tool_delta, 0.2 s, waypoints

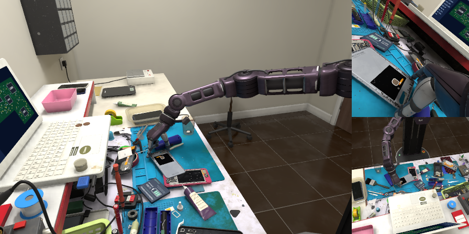R -82 498 716, 1 100 -10, -88 -4 -48, 51, tips 12 -5 104, 13 80 106, 6 37 57, -8 34 52, -18 33 47. Camera 1281, -1 44 90, 100 3 0

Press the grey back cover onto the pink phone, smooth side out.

R500500500500500500485t500505501i500499500m500500500r500500500l500500500
